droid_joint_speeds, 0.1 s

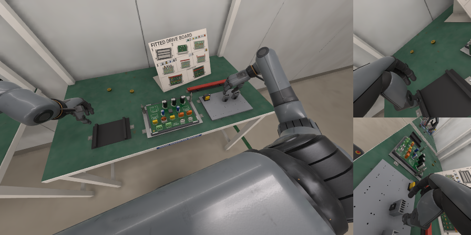R joints 7 55 17 83 90 -94 -85, 492 -509 76, 18 -2 -98, 24 97 3, 24, tips 17 19 123, 26 74 125, 6 44 75, -13 40 67. L joints 67 91 -71 117 -113 51 -129, 527 230 150, 1 0 -100, -100 6 -1, 35, tips 17 -21 124, 26 -72 125, 6 -72 125, -13 -40 66. Torso joints 648. Base. Head -21 56. Camera 116 -25 578, 52 -20 -83, -36 -93 0

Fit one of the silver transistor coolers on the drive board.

[0.00, -0.03, -0.04, -0.04, -0.03, 0.04, -0.04, 0.75, 0.000, 0.000, 0.000, 0.000, 0.000, 0.000, 0.000, 0.000, 0.000, 0.000, 0.000, 0.000, 0.00, 0.00, 0.00, 0.00, 0.00, 0.00, 0.00, 0.64, 0.000, 0.000, 0.000, 0.000, 0.000, 0.000, 0.000, 0.000, 0.000, 0.000, 0.000, 0.000, 0.000, 0.000, 0.000, 0.00, 0.00, 0.00]
